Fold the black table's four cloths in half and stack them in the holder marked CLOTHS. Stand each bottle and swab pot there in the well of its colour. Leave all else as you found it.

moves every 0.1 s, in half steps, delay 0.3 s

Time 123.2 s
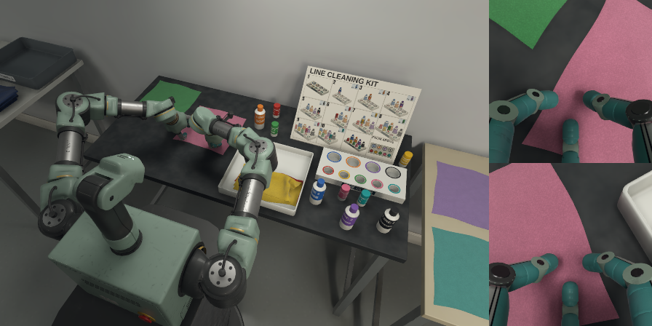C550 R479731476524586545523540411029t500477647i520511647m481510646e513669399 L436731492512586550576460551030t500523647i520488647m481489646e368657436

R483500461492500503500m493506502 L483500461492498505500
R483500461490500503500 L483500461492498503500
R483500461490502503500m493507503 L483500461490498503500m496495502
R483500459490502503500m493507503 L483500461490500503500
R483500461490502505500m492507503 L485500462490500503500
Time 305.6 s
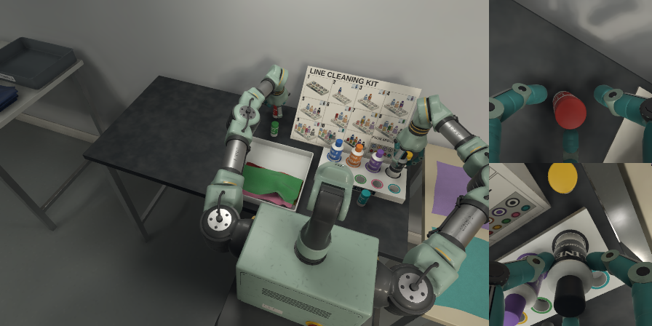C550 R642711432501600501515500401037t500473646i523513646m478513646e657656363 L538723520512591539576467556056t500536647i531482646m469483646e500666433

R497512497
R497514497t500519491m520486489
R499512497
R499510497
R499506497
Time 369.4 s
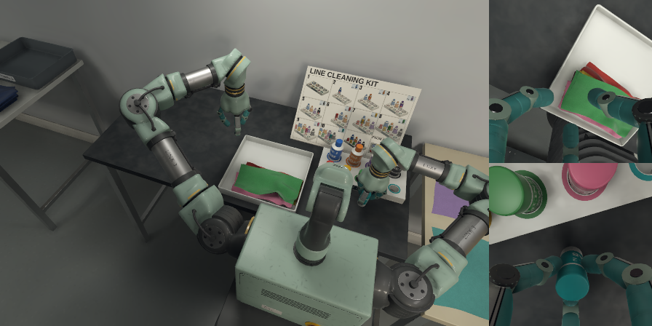C550 R606724403503600506539505408023t500482646i518511646m483510646e662666359 L494680444500600507578496563042t500529647i525486646m475486647e434630404

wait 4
R501488498
R501480498
R501470498
R501466496
R505464498
R511462498
R522464498498500499500
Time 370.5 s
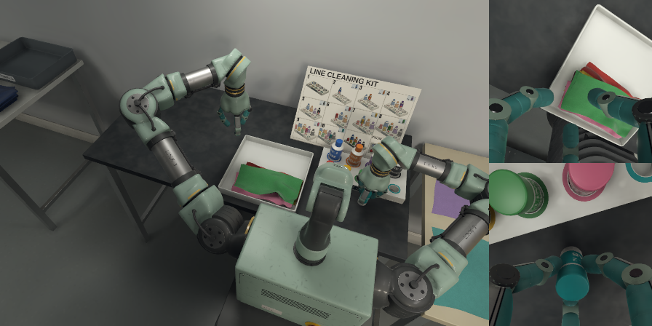C550 R606722403503600506539505408023t500482646i518511646m483510646e662664358 L494680444500600507578496563042t500529647i525486646m475486647e434630404

R529466498
R537468497496500499500
R541470499496500499500
R548472499
R549474500496502499500
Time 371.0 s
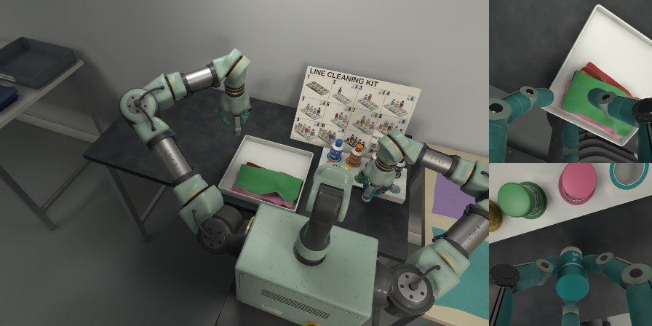C550 R609716403503600506539504408023t500482646i518511646m483510646e663660356 L494680444500600507578496563042t500529647i525486646m475486647e434630404

R552480505
R552484509
R553490512499500497500
R553494514
R552496516
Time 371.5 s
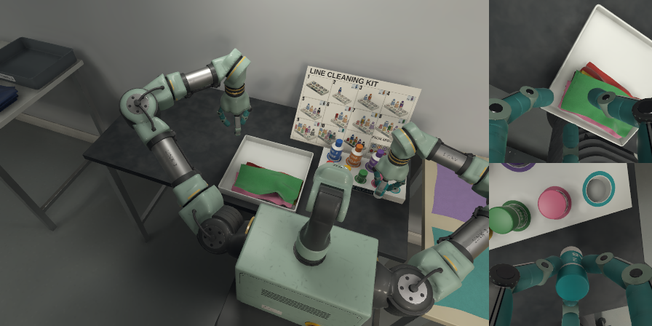C550 R618711403504600503538502408023t500482646i518511646m483510646e665656351 L494680444500600507578496563042t500529647i525486646m475486647e434630404

R551496517
R548498520
R543498523
R538500525
R530502527
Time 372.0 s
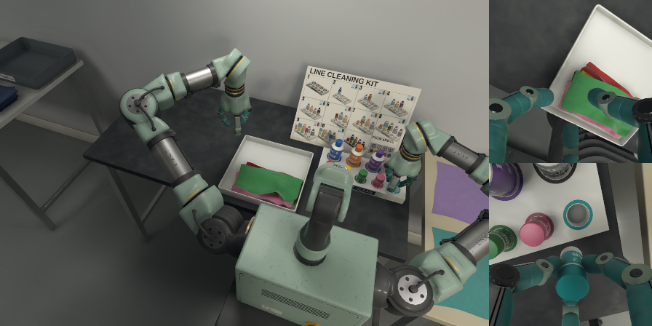C550 R628710406505600503538501408023t500482646i518511646m483510646e667655348 L494680444500600507578496563042t500529647i525486646m475486647e434630404

R524506526
R519508524
R513512518
R509514510
R505512504
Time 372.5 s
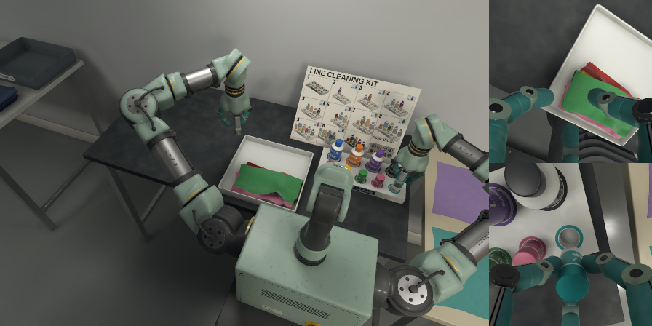C550 R635710411505600502538501408023t500482646i518511646m483510646e667656348 L494680444500600507578496563042t500529647i525486646m475486647e434630404

hold
hold
hold
R499498497
Rt500512494i483491491
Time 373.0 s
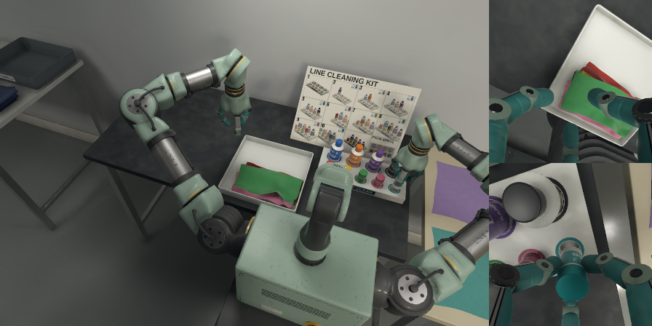C550 R637713414505600503538500408023t500482646i518511646m483510646e666657350 L494680444500600507578496563042t500529647i525486646m475486647e434630404

hold
R499500497
R499504497501500503500
R499510497
R499512497
R498512499
R498510499
hold
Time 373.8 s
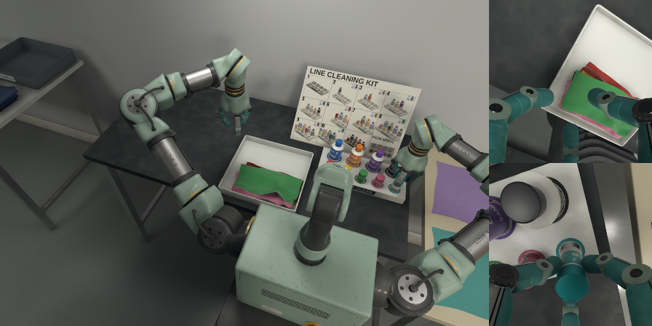C550 R637714414504600503538501408024t500481646i518511646m482510646e667658349 L494680444500600507578496563042t500529647i525486646m475486647e434630404

hold
hold
hold
R501500498
R501504498
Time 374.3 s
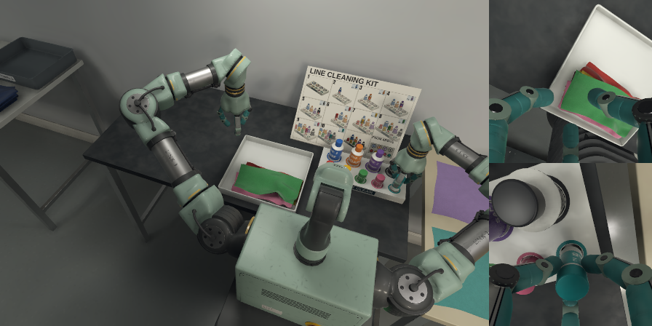C550 R637716414504600503538501408024t500481646i518511646m482510646e667659350 L494680444500600507578496563042t500529647i525486646m475486647e434630404

R501506498
R501508496m518491491
R501506496501500498500
R501506498
R499504497
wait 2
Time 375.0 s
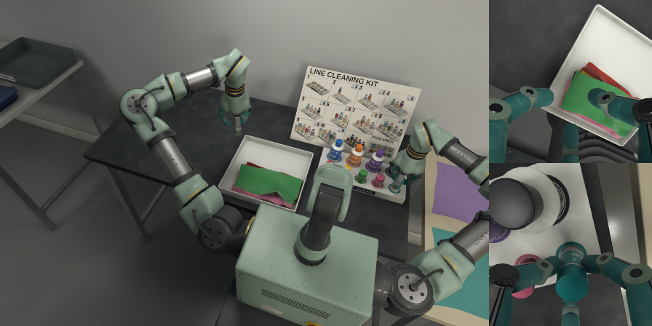C550 R637718414504600503538501408024t500482646i518511646m483510646e667660349 L494680444500600507578496563042t500529647i525486646m475486647e434630404

hold
R501500498
R501504498
R501510498
R501512498
R499514497
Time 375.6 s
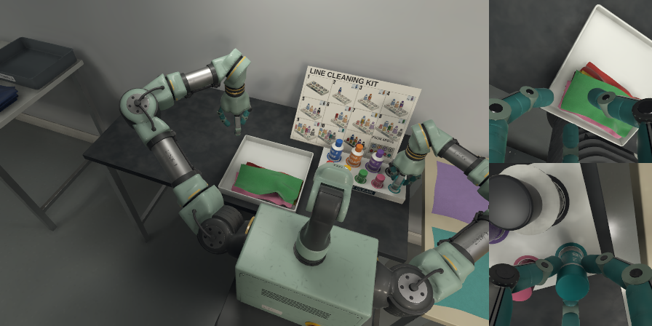C550 R637718414505600503538501408024t500482646i518511646m483510646e667660350 L494680444500600507578496563042t500529647i525486646m475486647e434630404

R499514497
R499514497
R501512498
hold
hold
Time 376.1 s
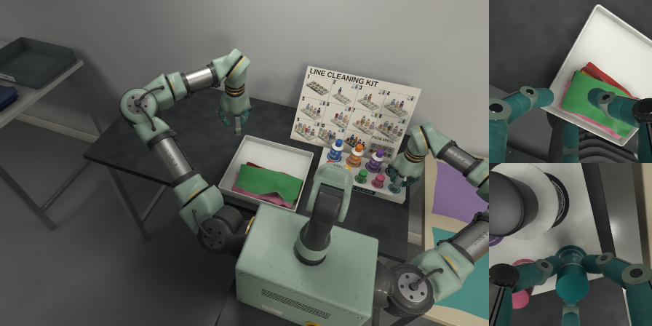C550 R637721414505600503538501408024t500482646i518511646m483510646e667662350 L494680444500600507578496563042t500529647i525486646m475486647e434630404

hold
R499498497
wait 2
Rt500506498i491495496m509495496
Rt500499500i499500500m501500500
Rt500498500i501501500m499501500
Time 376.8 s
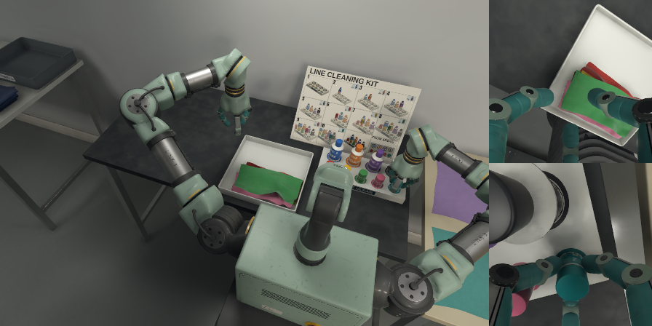C550 R637723414505600503538501408024t500481646i518511646m482511646e667663350 L494680444500600507578496563042t500529647i525486646m475486647e434630404

Rt500497500i502501500m498501500
Rt500497500i503502500m497502500
Rt500492500i507504500m493504500
Rt500491500i507504500m493504500
Ri505502500
Ri502501500
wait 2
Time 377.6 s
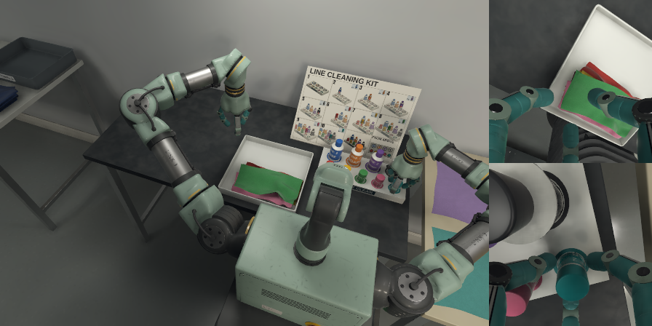C550 R637723414505600503538501408040t500473646i525515646m476514647e667663350 L494680444500600507578496563042t500529647i525486646m475486647e434630404

hold
R501490498
R501478498
R499464497
R499452497
R498446493
R500442489
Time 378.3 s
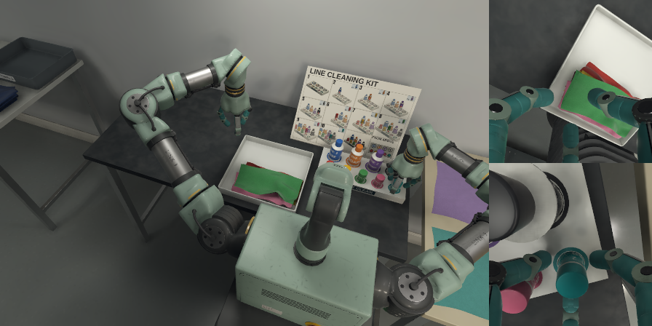C550 R637722414505600503538501408045t500469646i527515646m473516647e667663350 L494680444500600507578496563042t500529647i525486646m475486647e434630404

R497442480
R498444467501502503500
R494446455
R494448444501504503500
R493450435501504503500
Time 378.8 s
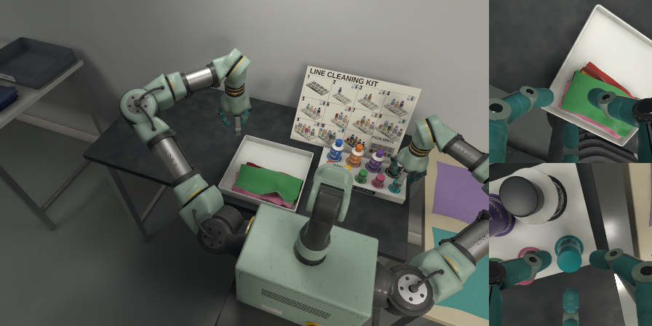C550 R637712413505600503538501408045t500469646i527515646m473516647e667657348 L494680444500600507578496563042t500529647i525486646m475486647e434630404

R492452431501504503500
R490454425
R489458423501502503500
R486462420
R487466418499502502500
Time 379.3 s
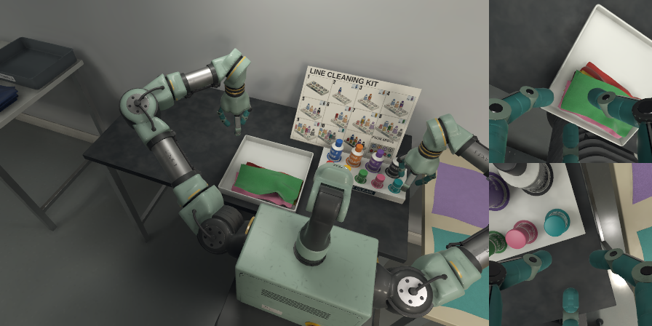C550 R636702402503600505536503407045t500469646i527515646m473516647e670653340 L494680444500600507578496563042t500529647i525486646m475486647e434630404

R485468417
R485470417498502499500
R484470419500502500500
R486472420
R486472424500502500500
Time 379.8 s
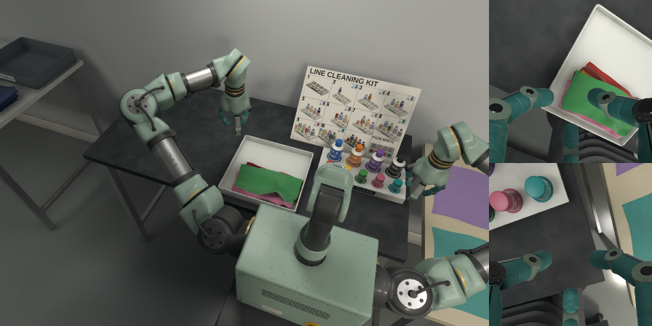C550 R633695386502600505535504406045t500469646i527515646m473516647e673650329 L494680444500600507578496563042t500529647i525486646m475486647e434630404

R486472426
R487474429498502499500
R485474432
R488476436497502501500
R489478440499502502500
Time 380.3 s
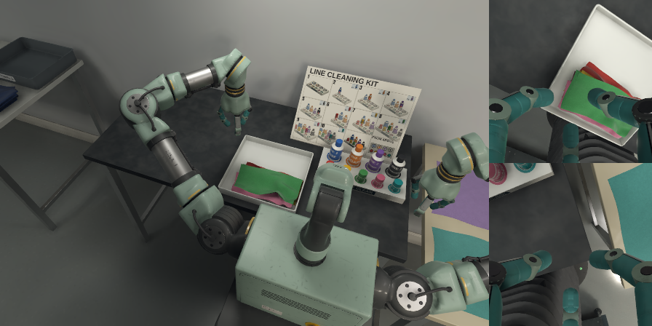C550 R630690372502600505534504406045t500469646i527515646m473516647e675649320 L494680444500600507578496563042t500529647i525486646m475486647e434630404

R491480445
R491482451500502500500
R493484463
R494490476
R496494488
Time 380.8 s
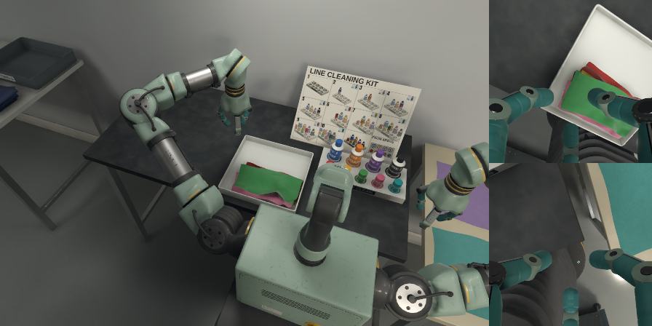C550 R628686361502600505533504406045t500469646i527515646m473516647e676649312 L494680444500600507578496563042t500529647i525486646m475486647e434630404

hold
hold
hold
hold
hold
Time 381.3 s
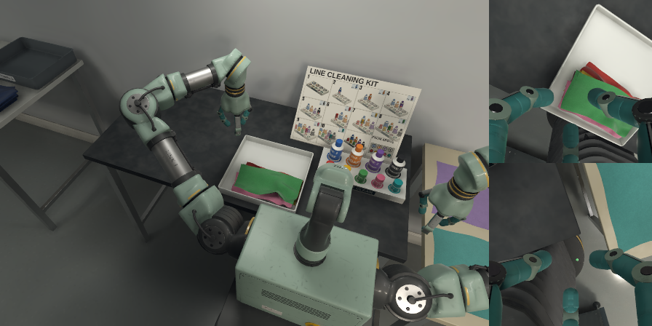C550 R628685356502600505532504405045t500469646i527515646m473516647e676649310 L494680444500600507578496563042t500529647i525486646m475486647e434630404

hold
hold
hold
hold
hold
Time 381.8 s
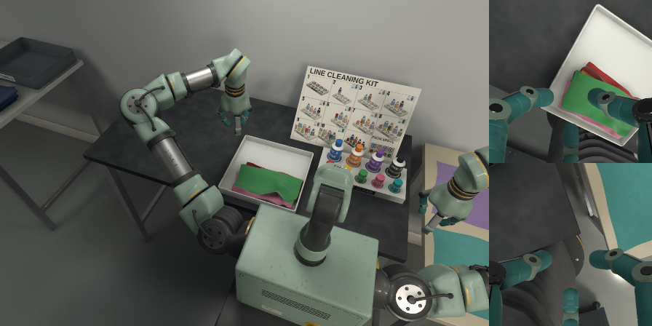C550 R628685356502600505532504405045t500469646i527515646m473516647e676649310 L494680444500600507578496563042t500529647i525486646m475486647e434630404

done
